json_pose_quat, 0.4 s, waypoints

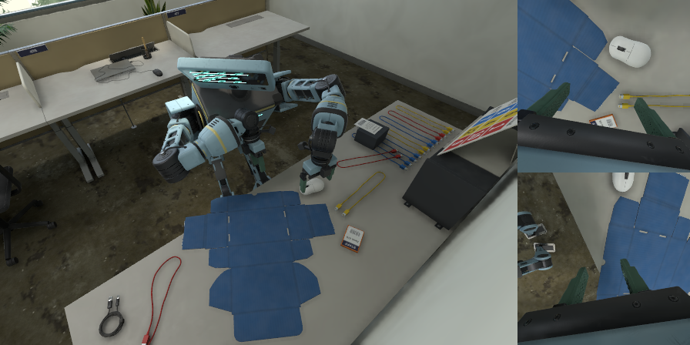R 410 -60 141, 27 6 -96, 96 2 27, 56. L 608 78 153, 1 0 -100, 0 100 0, 110. Base. Camera 1068 -379 912, -60 29 -74, 47 88 -4
{"right": {"position": [0.410, -0.060, 0.141], "rotation": [0.078, 0.691, 0.709, 0.117], "gripper": 0.056}, "left": {"position": [0.608, 0.078, 0.153], "rotation": [0.004, -0.002, 1.000, 0.001], "gripper": 0.110}, "base": [0.000, 0.000, 0.000]}

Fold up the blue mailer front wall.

{"left": {"position": [0.608, 0.079, 0.153]}, "base": [0.026, 0.027, -0.225]}
